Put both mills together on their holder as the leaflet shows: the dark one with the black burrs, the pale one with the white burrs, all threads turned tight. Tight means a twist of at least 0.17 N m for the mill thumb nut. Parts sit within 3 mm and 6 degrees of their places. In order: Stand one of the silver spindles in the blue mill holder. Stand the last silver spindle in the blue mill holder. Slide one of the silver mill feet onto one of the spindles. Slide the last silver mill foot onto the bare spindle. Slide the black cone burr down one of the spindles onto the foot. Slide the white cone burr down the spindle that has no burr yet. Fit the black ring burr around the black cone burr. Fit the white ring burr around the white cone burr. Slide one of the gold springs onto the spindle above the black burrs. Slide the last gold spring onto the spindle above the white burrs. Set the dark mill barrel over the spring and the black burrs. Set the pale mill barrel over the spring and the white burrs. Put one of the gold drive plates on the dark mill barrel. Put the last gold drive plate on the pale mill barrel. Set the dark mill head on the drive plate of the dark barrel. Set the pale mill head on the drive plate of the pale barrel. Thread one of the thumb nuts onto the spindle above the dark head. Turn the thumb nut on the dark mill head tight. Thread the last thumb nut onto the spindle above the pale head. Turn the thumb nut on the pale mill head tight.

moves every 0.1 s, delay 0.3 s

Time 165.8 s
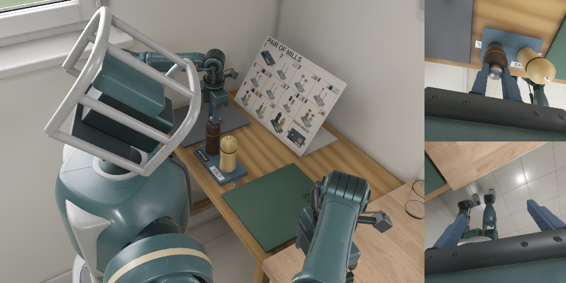C541 R553667349501600500531500405110e518605283 L505705512500600501527501404024e431657517

L500500500500559500500
L500500500500559500500
L500500500500560500500
L500500500500560500500
L500500500500559500500
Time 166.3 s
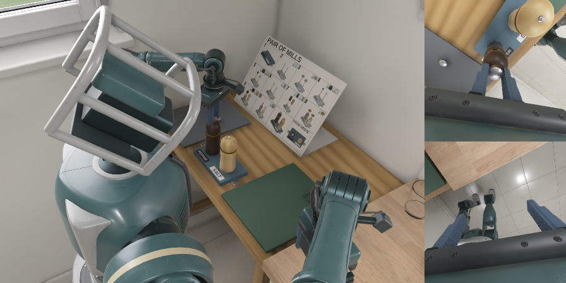C541 R554667349501600500531500405110e518604283 L505706512499600501427500432024e431657517

L500500500500559500500
L500500500500559500500
L500500500500559500500
L500500500500560500500
L500500500500560500500
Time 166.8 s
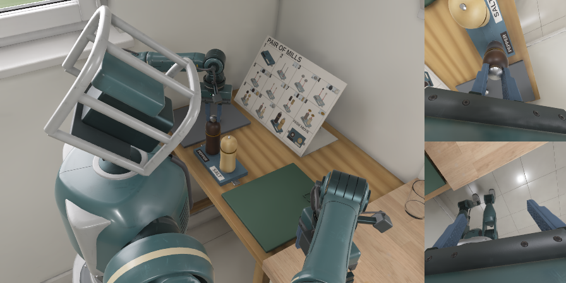C541 R554667349501600500531500405110e518604283 L505706512499600501406499534024e432657517

L500500500500556500500
L500500500500535500500
L500500500500513500500
hold
hold
